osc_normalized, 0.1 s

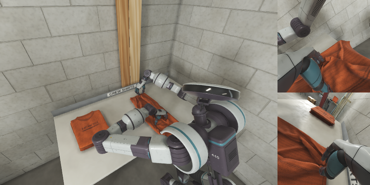R 888 -111 78, 0 -10 -99, 10 99 -10, 26, tips 21 35 153, 30 81 154, 6 81 154. L 477 -78 30, 0 -13 -99, 1 99 -13, 108, tips 21 8 153, 30 -121 155, 6 -121 155. Base. Camera -85 572 1004, 66 -44 -61, -54 -84 2

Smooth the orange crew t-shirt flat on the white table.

[0.000, 0.000, 0.000, 0.000, 0.000, 0.000, 0.55, -0.001, -0.006, 0.000, 0.000, 0.000, 0.000, 0.000, 0.006, 0.000, 0.000, -0.003, 0.000, 0.000, 0.000, 0.000, -0.60, 0.000, -0.027, 0.007, 0.000, 0.019, 0.006, -0.005, 0.006, 0.000, 0.000, 0.000, 0.000]
